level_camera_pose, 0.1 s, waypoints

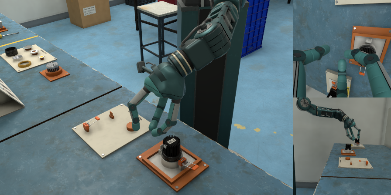R -11 422 520, -34 92 -21, 91 37 17, 26, tips 0 -36 152, 12 7 153, -12 7 152. Base. Camera 555, -3 54 84, 100 5 0
R497605380466592479591537517026t500500500i500500500m500500500 B500500500

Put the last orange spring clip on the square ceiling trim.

R477604388457581461590538480027t500499501 B501500500
